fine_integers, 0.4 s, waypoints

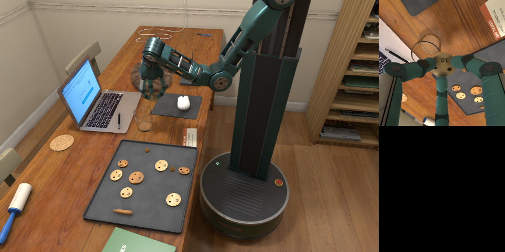R 237 -404 194, 2 -6 -100, 74 68 -3, 28, tips 0 -19 152, 21 12 152, -21 12 153. Base. Camera 1008 115 827, -68 -31 -67, -40 92 -2
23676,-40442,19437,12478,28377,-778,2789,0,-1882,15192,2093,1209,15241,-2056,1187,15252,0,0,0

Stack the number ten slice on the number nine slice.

8854,-42581,21486,16344,26410,-1164,1311,0,-1079,14834,984,503,14740,-796,410,14659,10,1,-1
